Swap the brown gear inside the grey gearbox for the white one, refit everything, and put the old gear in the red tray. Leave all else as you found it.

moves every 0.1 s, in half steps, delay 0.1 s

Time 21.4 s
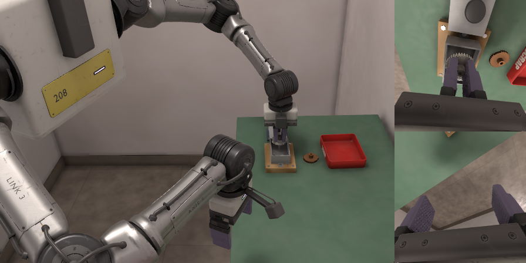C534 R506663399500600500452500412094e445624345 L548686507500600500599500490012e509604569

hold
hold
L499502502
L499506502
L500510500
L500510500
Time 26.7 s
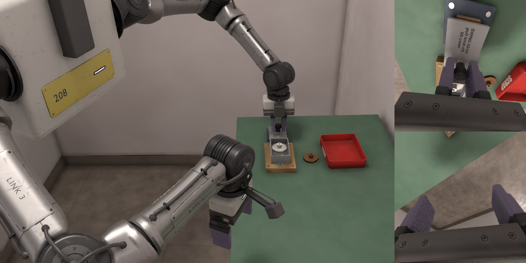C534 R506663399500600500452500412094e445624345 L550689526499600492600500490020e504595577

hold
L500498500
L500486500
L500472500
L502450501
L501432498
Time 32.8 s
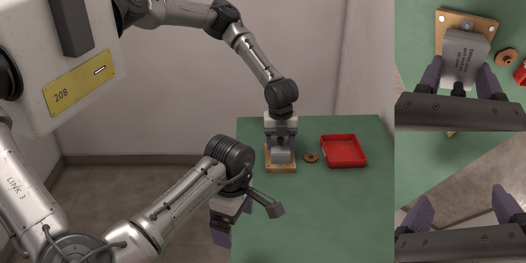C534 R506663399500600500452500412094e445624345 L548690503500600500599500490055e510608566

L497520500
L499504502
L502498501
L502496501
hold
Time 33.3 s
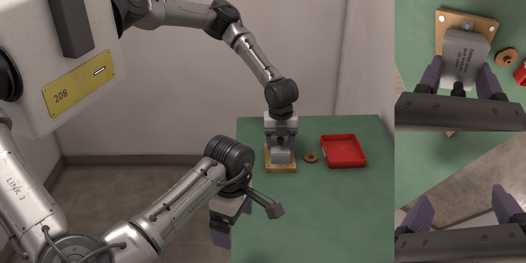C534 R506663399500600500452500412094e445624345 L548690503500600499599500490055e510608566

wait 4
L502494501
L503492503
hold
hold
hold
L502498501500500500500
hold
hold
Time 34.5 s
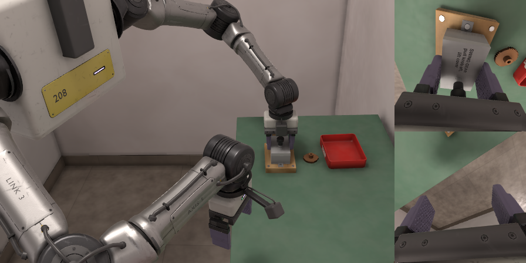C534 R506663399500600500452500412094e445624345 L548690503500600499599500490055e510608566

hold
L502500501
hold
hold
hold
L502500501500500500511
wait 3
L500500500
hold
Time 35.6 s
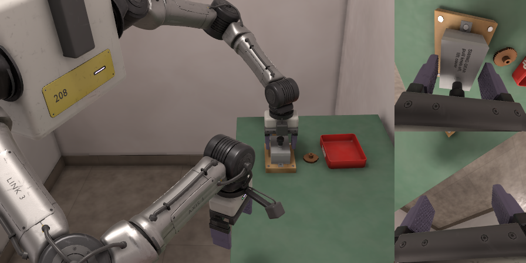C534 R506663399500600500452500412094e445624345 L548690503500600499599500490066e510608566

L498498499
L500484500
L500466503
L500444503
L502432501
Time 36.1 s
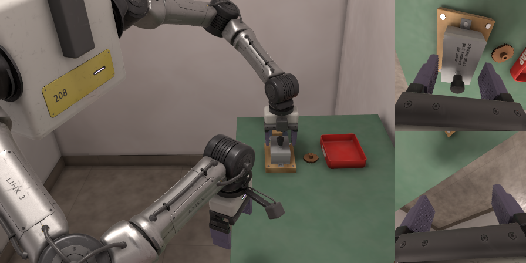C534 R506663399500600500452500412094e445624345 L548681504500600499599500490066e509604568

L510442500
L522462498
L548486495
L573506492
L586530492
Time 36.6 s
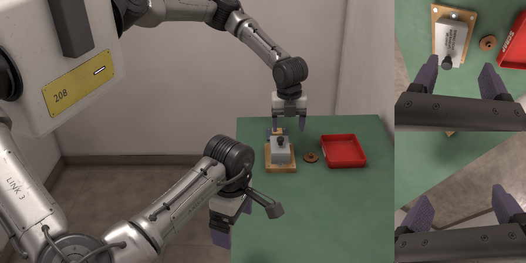C534 R506663399500600500452500412094e445624345 L560675503500600499599500490066e512604566

L582548494501500498500
L558560495
L537562496
L518550499
L506532502
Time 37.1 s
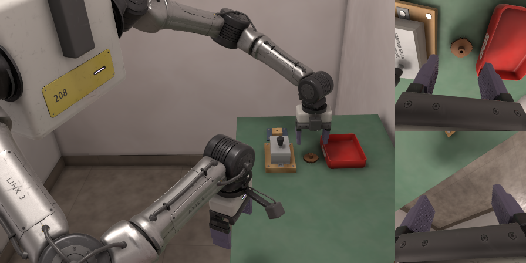C534 R506663399500600500452500412094e445624345 L572689502500600500599500490066e516614554

L502516501
hold
hold
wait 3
L498502499
L498504499
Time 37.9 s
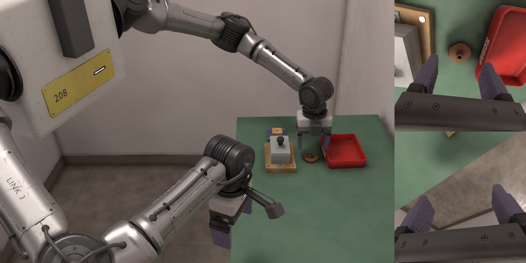C534 R506663399500600500452500412094e445624345 L572690502500600500599500490066e516615554

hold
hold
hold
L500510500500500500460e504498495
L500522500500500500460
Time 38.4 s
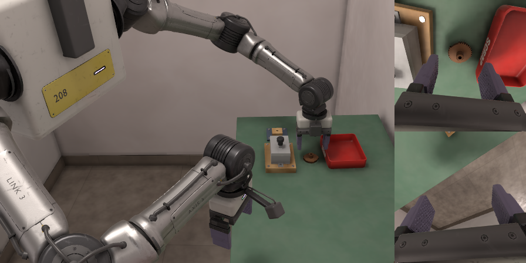C534 R506663399500600500452500412094e445624345 L572692502500600500599500490066e516615553

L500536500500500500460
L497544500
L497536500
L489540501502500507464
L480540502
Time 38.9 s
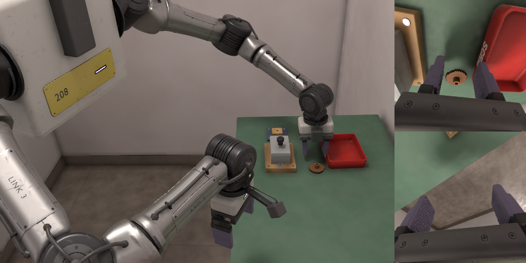C534 R507663399501600500452500412094e445624345 L575696501504600499599495490039e516617551

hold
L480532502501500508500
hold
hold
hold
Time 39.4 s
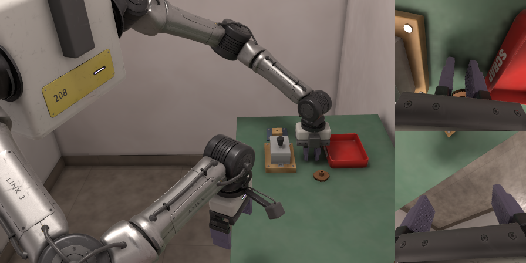C534 R506663399500600500452500412094e445624345 L572701502500600500599500490021e516619550

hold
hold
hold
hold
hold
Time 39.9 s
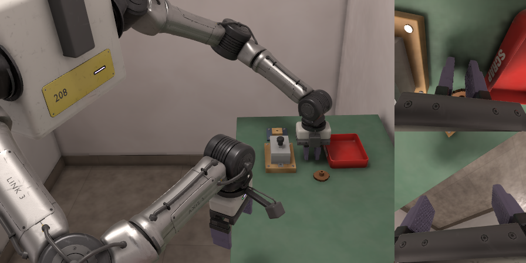C534 R506663399500600500452500412094e445624345 L572701502500600500599500490021e516619550

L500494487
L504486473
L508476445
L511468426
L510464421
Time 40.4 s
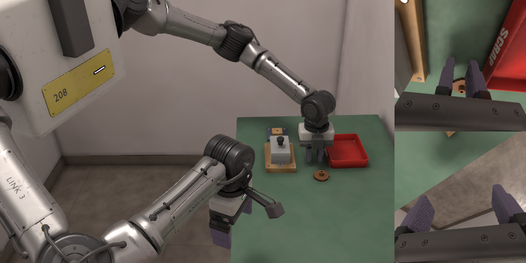C534 R506663399500600500452500412094e445624345 L573696492500600500599500490021e519620544

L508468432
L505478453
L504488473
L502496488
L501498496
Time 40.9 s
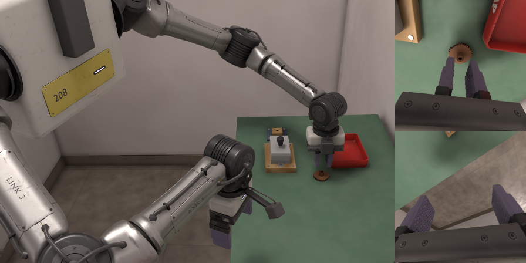C534 R506663399500600500452500412094e445624345 L575691480500600500599500490021e522620537

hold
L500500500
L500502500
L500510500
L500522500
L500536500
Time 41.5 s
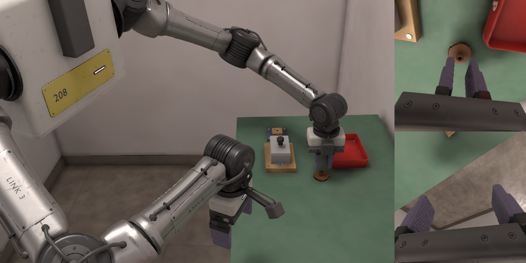C534 R506663399500600500452500412094e445624345 L575693480500600500599500490021e522621537

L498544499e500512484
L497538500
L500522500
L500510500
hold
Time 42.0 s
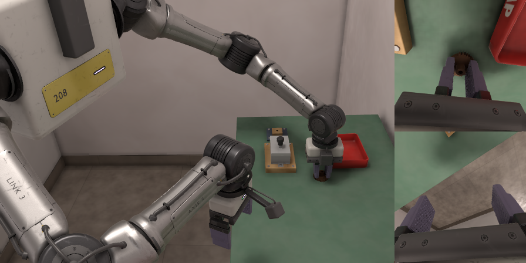C534 R506663399500600500452500412094e445624345 L575701480500600500599500490021e521624534

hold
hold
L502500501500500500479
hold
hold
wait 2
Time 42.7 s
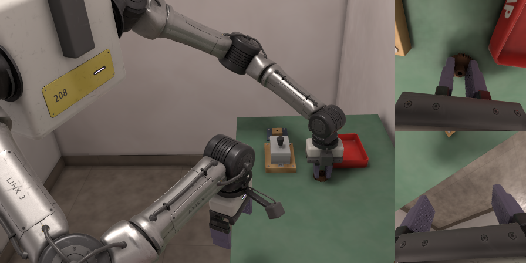C534 R506663399500600500452500412094e445624345 L575701480500600500599500490014e521624534

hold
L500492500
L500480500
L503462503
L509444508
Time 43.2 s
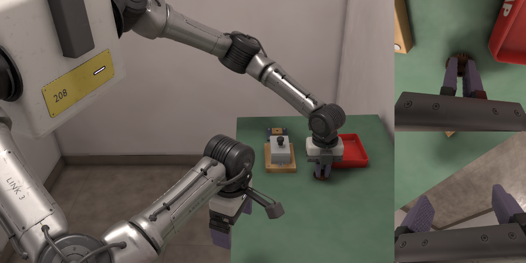C534 R506663399500600500452500412094e445624345 L575698480500600500599500490013e522622535

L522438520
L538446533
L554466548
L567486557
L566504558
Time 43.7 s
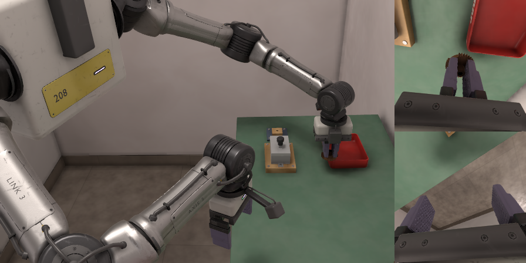C534 R506663399500600500452500412094e445624345 L584686489500600500599500490013e524616538

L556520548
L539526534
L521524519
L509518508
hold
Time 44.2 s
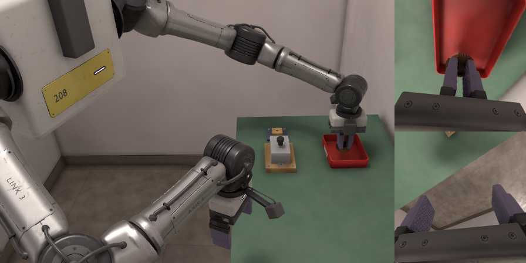C534 R506663399500600500452500412094e445624345 L595690498500600500599500490013e526617532

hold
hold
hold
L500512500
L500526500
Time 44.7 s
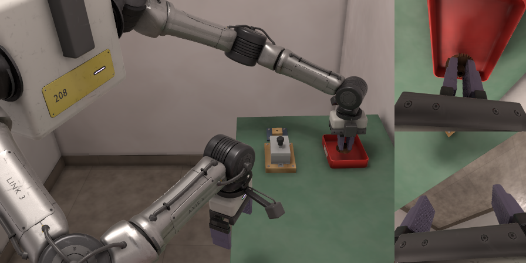C534 R506663399500600500452500412094e445624345 L596692498500600500599500490013e526618531

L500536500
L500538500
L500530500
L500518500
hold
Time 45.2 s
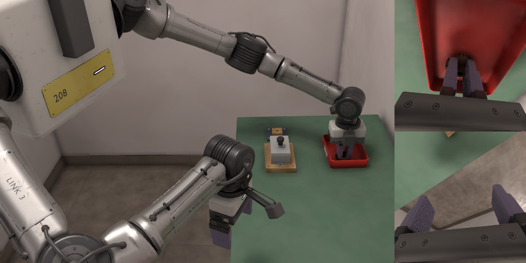C534 R506663399500600500452500412094e445624345 L596700498500600500599500490013e526621526

hold
hold
L500500500500500500514
hold
hold
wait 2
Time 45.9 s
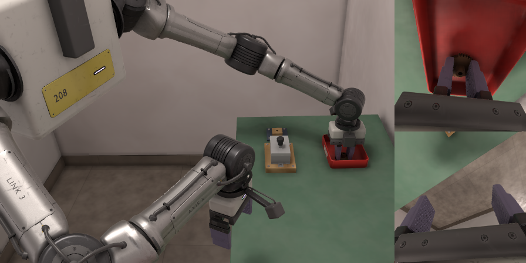C534 R506663399500600500452500412094e445624345 L596700498500600500599500490027e526621526

hold
L500494500
L499484502
L499468502e506482525
L500454500
L502454501
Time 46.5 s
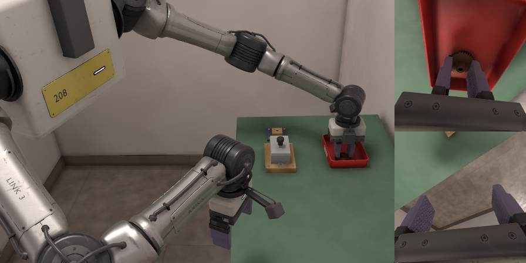C534 R506663399500600500452500412094e445624345 L595695498500600500599500490027e526618530

L500466500
L500482500
hold
hold
hold
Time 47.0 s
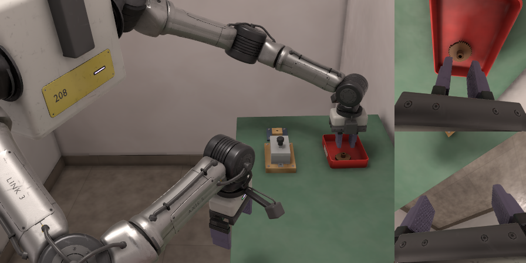C534 R506663399500600500452500412094e445624345 L596689498500600500599500490027e526616533

L492488501500500500540
L484474500500500500540
L470452502500500500540
L459434503500500500540
L456430503500500500540
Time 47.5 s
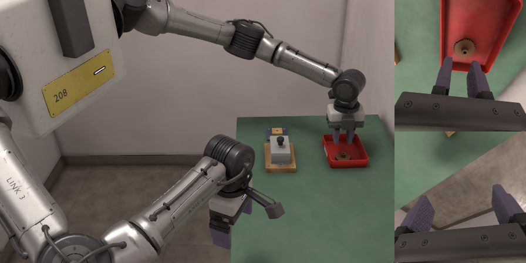C534 R506663399500600500452500412094e445624345 L590679499501600500599499490037e524612543

L460438501499500502540
L472456500499500502540
L484472500500500500539
L493488499
hold
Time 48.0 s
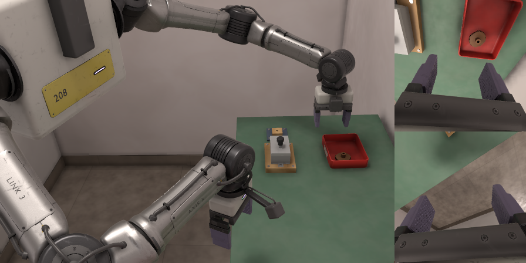C534 R506663399500600500452500412094e445624345 L583669499501600500599499489078e522608551

L500500500
hold
hold
hold
hold
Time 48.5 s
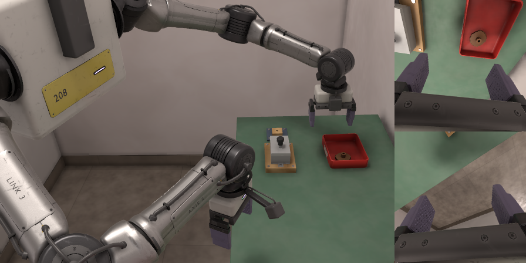C534 R506663399500600500452500412094e445624345 L583669499500600500599500490094e522608551

hold
hold
hold
hold
hold
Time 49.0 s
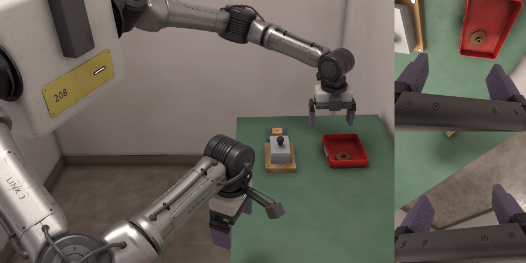C534 R506663399500600500452500412094e445624345 L583669499500600500599500490094e522608551

done
